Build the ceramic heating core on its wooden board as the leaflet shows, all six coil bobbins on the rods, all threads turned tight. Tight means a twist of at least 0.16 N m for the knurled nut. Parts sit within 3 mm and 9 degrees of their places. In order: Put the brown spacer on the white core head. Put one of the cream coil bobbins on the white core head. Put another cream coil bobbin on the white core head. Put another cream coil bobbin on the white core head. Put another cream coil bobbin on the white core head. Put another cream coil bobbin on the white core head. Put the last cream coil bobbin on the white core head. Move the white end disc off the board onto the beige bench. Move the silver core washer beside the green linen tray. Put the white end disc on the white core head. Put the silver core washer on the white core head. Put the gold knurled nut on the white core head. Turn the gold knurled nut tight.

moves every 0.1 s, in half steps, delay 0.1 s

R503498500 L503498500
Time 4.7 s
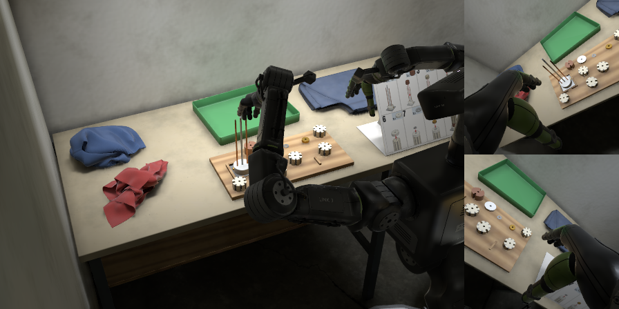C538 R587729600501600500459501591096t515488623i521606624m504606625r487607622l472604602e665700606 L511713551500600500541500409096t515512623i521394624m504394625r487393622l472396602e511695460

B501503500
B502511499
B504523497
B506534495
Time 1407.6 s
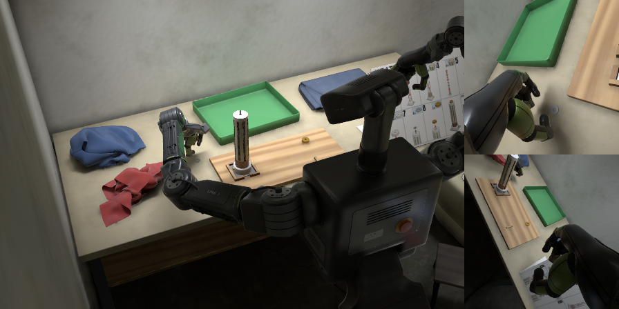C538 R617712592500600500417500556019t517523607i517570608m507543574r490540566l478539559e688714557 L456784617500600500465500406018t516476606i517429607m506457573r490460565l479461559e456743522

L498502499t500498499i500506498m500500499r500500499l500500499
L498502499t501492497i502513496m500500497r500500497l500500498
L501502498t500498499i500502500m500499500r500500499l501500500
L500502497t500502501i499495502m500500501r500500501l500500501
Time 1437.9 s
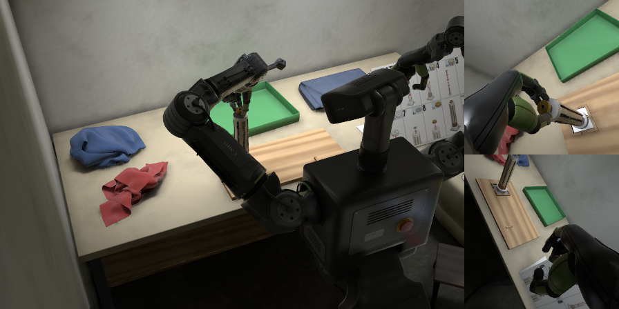C538 R617712592500600500417500556019t517523607i517570608m507543574r490540566l478539559e688713557 L495730598499600499531499405020t515471624i524437625m506436625r491459558l479460552e460679510

L497496500501600498500t499495499r499498500l500499500
L497496500501596498500t499493498e456586505
L497496500500596497500t500490497i500505499m500504499r500499500e466604530
L496498499498600499500t500487497r500499499e485600548
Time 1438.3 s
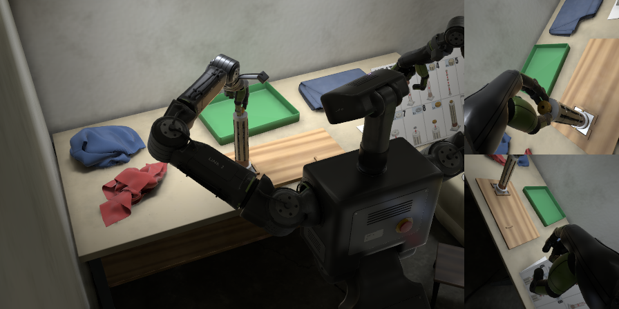C538 R617712592500600500417500556019t517523607i517570608m507543574r490540566l478539559e688713557 L495730598498600500468500405020t515472624i523437625m506436625r490458557l478459552e453691509

L497498498497602498500i499505499m500505499l500499499
L500500497497606498500t499488497i499506498
L501498498498598496500t499490497r500500499
L501498498498576496500t498493498i499505499m500504498
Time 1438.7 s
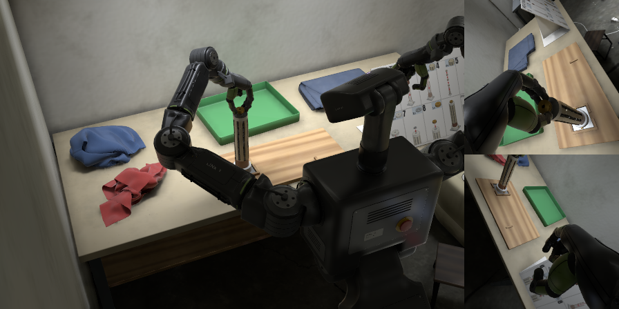C538 R617712592500600500417500556019t517523607i517570608m507543574r490540566l478539559e689713556 L495730598499600501411499454019t516470624i524436625m507436625r490457557l478458551e453706520

L501498496498548499500t498494499i499503500m500503499
L501498496498522499500t498495499m500502499r500500501l501501501
Lm500501499
Lt498496499i500502499r500501502l501501502
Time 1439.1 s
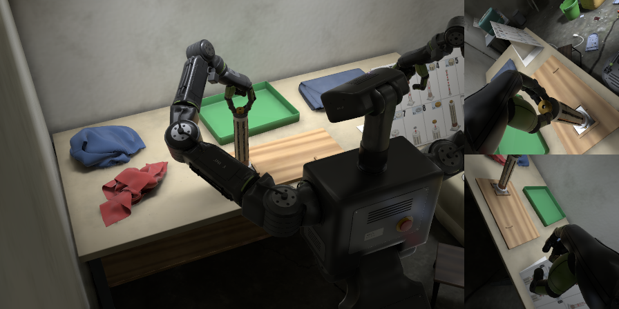C538 R617712592500600500417500556019t517523607i517570608m507543574r490540566l478539559e689713556 L495730598500600501402500482020t516471625i524436626m507436625r490457557l478458552e459708528

Lt498497499r500501503l500501502
Lt499498499i500501499m500501500r500501503l500501503
Lt499499500i500501500m500501500r500500501l500500501
Lt500499500i500500501m500500501r500500498l500499499
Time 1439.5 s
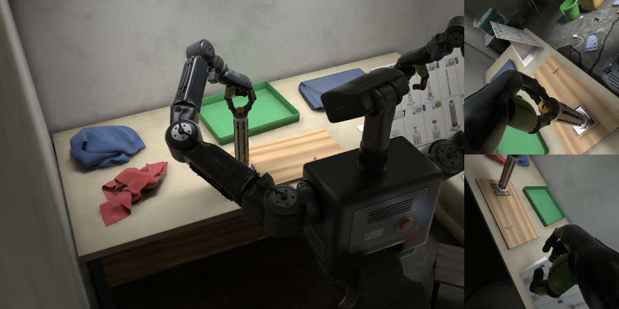C538 R617712592500600500417500556019t517523607i517570608m507543574r490540566l478539559e689713556 L495730598500600500402500482021t515472624i524436625m507436625r490458560l478460554e459708529

L498498496500488500500t500502500i500498500m500498500r500500498
L498498496500466500500t500504500i500496500m500495500r500500498
L498500496500438500500t500506500i499492500m500493500r500500501l501501501e465492452
L497498498500412500500i499494500m500495500r500501504l500500502
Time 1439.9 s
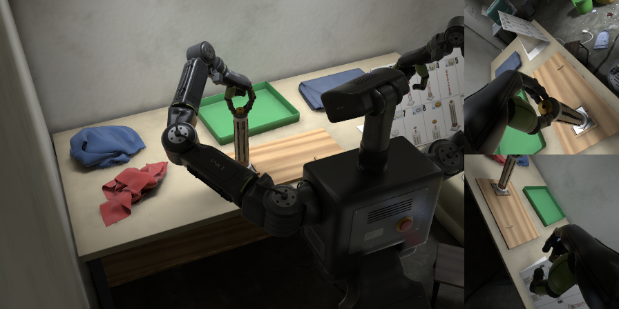C538 R617712592500600500417500556019t517523607i517570608m507543574r490540566l478539559e689713556 L495730598500600500406500465026t515474625i524433626m507433625r490458558l478459553e457708526

L500498497502398501500t500502500i500497500l501502505
L501496498503400500500r500500504
L501498498501402498500r500499503e491460461
L500498497501400498500r500500502l500500502
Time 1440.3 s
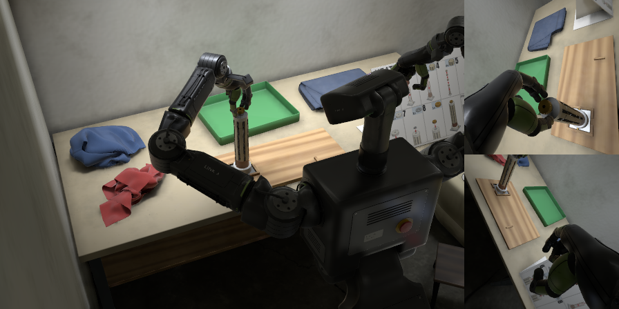C538 R617712592500600500417500556019t517523607i517570608m507543574r490540566l478539559e688713557 L495730598500600499461499408034t515477625i524429626m507429625r490459563l479461558e450701512

L500498497503400500500r500500502l500500502
L501498498501396498500
L500498500500392500500r500501501e546444536
L500498500500390500500r500501501
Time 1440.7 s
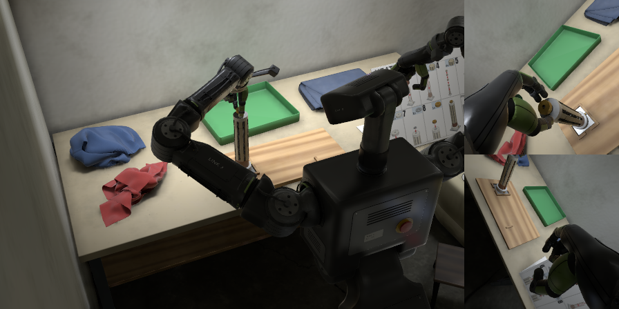C538 R617712592500600500417500556019t517523607i517570608m507543574r490540566l478539559e688713557 L495730598500600500536500407034t515477625i524429626m507429625r490459565l479461560e456691515

L501498498500390500500
L500500497500392500500e576466563
L500498497499392502500e588458559
L501498496497392500500e605446550
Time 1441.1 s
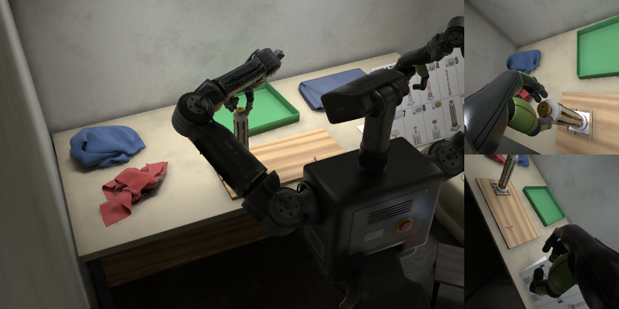C538 R617712592500600500417500556019t517523607i517570608m507543574r490540566l478539559e688713557 L494731598500600501592500462034t515477625i524429626m507429625r490460566l479461560e471682527

L502498494498390499500e607458546
L501496496500390500500
L501496496500398500500e573518553
L500502497498418499500e568510540
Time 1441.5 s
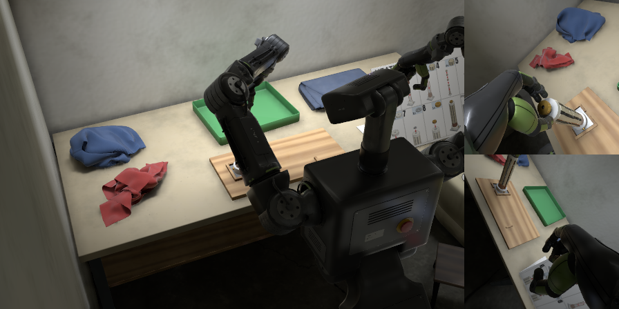C538 R617712592500600500417500556019t517523607i517570608m507543574r490540566l478539559e688713557 L495730598500600500591500541034t515477625i524429626m507429625r490460566l479461560e491679537

L500500497498442499500
L500496497500470500500
hold
hold
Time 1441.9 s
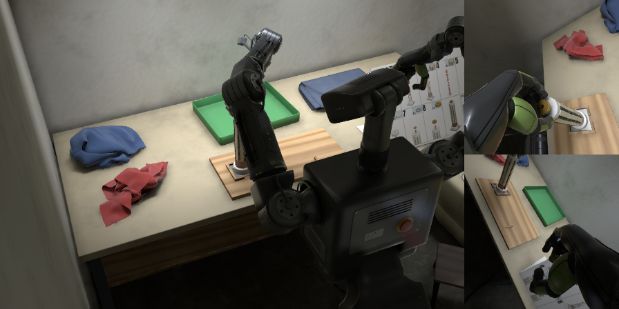C538 R617712592500600500417500556019t517523607i517570608m507543574r490540566l478539559e688713557 L495730598500600500577500564034t515477625i524429626m507429625r490460566l479461560e498679540

hold
Lt500494500i500507500m500505500
L500498497
L500496497500502500500t500494500i500507500m500505500
L498498496500506500500t500496499i499503499
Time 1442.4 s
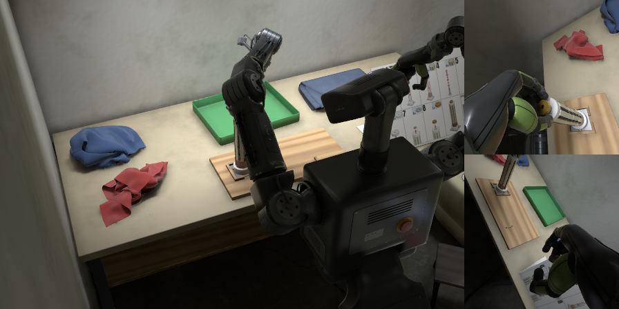C538 R617712592500600500417500556019t517523607i517570608m507543574r490540566l478539559e688713557 L495730598500600500577500564024t515472625i524435626m507433625r490460566l479461560e498679540

L498498496500522500500t501489497i499506498m499505498r500500498l500500498e498482486
L498498496500544500500t501484495i499509497m499507497r500500497l501500497
L498498496502574501500t501486496i499508498
L498498496501596498500m500505498r500500497l501499497
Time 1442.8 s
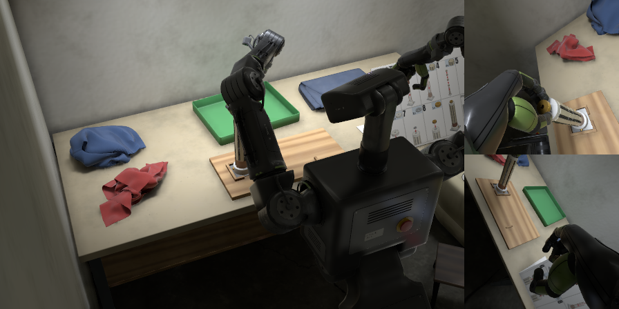C538 R617712592500600500417500556019t517523607i517570608m507543574r490540566l478539559e688713557 L495730598500600499587501549019t516470624i524437625m506436625r490460564l479461558e497675537

L497498498501604498500i499506498r500500497e427482441
L497498498500606500500t500488497m500504499l500500498
L498496499502610501500t499489497i499505499m500503499r500500497l500500498
L497496500500608500500t499490497l500500498
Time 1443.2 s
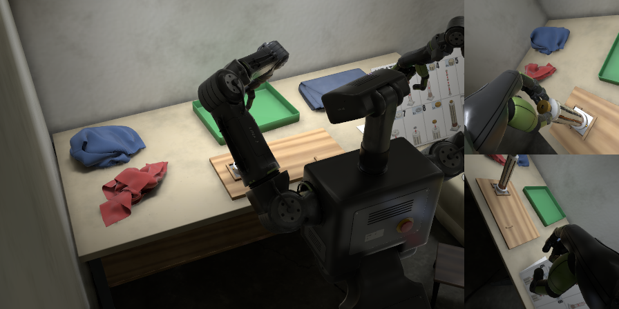C538 R617712592500600500417500556019t517523607i517570608m507543574r490540566l478539559e688713557 L495731598500600499597500476018t516470624i524437625m506436624r490460561l479460555e482671525

L497496500500606500500t499491497i499504499m500502499r500499497l500499498e416526439
L496498499501608498500t499492498l500499498
L497498498501606498500t499493499i500503499m500501500
L497496498501604498500r499499499l500499499e439556465
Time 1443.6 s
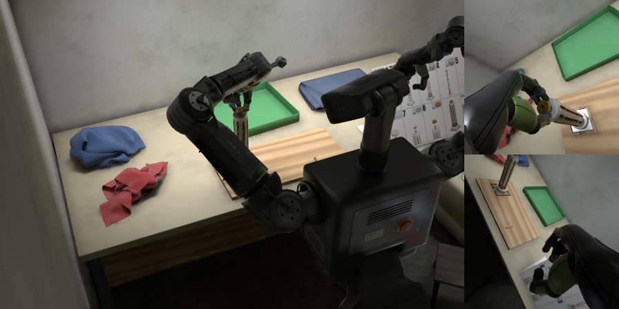C538 R617712592500600500417500556019t517523607i517570608m507543574r490540566l478539559e688713557 L495731598500600499540500408019t515471624i523437625m506436625r491459558l479459552e460680510

L497496500500600500500t499492498l500499499
L497496500501596498500t499494498r499498499e456586505
L497496500500596497500t499496498i500502499m501501499r500499500l500500501e465608531
L496498499500600497500t499497499i500501500r500500502l501501502e485602548
